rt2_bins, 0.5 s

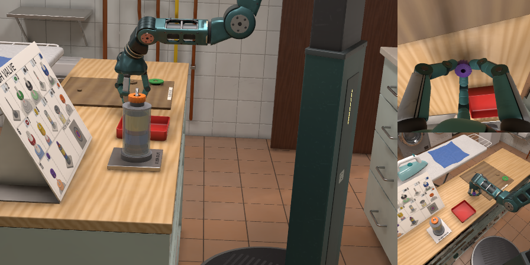R 463 146 40, -1 1 -100, -97 24 1, 25, tips 0 -22 152, 18 10 153, -18 10 153. Base. Camera -610 1795 618, 43 -84 -32, -88 -46 4

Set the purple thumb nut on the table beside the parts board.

0 129 127 112 128 129 126 236 128 128 128 128 128 128 128 128 128 128 128 128
